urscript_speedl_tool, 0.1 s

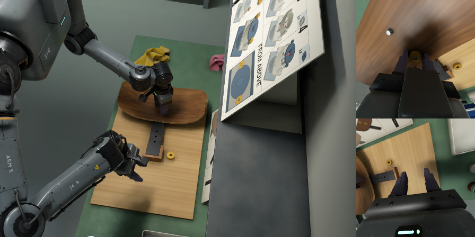R -76 1162 583, 41 91 5, -20 14 -97, 44. L -13 1262 926, -1 100 0, 48 0 -88, 40. Base. Camera 1349, 4 82 57, 100 -5 0

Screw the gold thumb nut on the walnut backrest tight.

speedl(in_tool([0.000, 0.000, 0.000, 0.00, 0.00, 0.00]), a=5) # right
rq_move(137) # right
speedl(in_tool([0.000, 0.000, 0.000, -0.01, 0.02, -2.27]), a=5) # left
rq_move(146) # left
set_base([0.000, 0.000, 0.00])
